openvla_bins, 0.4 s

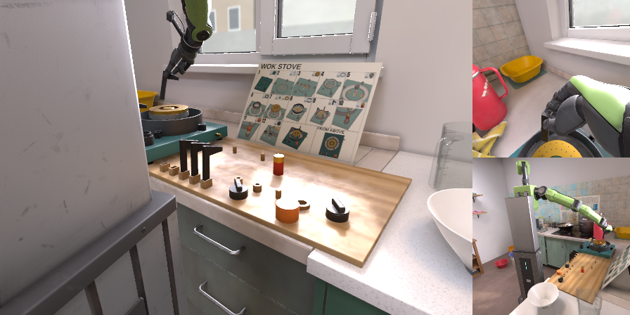R -235 -288 952, -65 70 29, 9 -31 95, 3, tips 16 37 124, 23 56 126, 6 55 125, -10 43 56. Base. Camera 1097, -2 -94 -35

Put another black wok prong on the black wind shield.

111 131 154 142 180 141 0 127 127 128 128 128 128 128 128 128 128 128 128 128 128 128
